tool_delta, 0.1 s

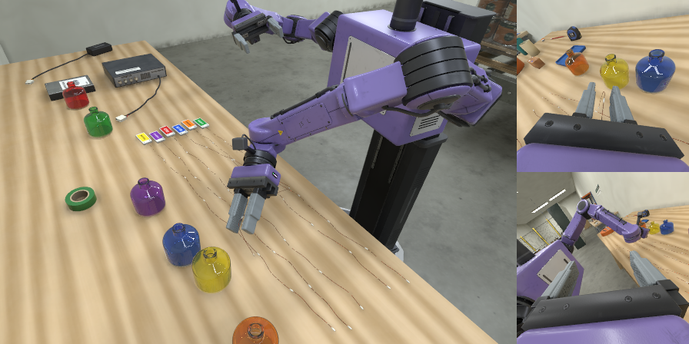R 17 300 926, 38 7 -92, -89 31 -34, 94. L -24 483 412, -25 40 -88, -78 45 43, 29. Camera 1403, 1 64 76, 100 -2 0

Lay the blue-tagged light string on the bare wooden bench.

R500500500 L500500500500500500500
